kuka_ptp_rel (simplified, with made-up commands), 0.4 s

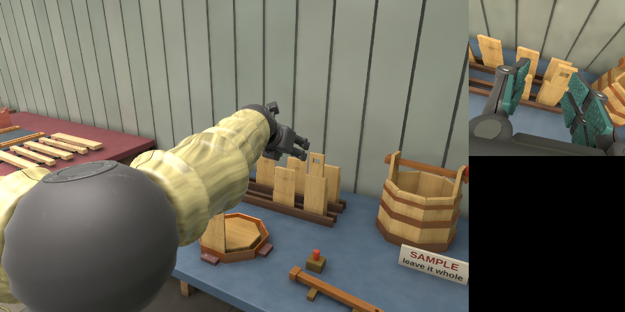R joints 112 64 66 108 60 30 45, 880 -317 249, 81 31 -50, 35 -94 -1, 55. Torso joints 590. Camera 274 -903 563, 54 75 -37, 81 -59 -3

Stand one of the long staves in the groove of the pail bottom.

PTP_REL {A1 0.03, A2 -7.64, A3 -1.00, A4 -13.06, A5 16.11, A6 -0.98, A7 -13.56}
SET_torso({t1 1.0})
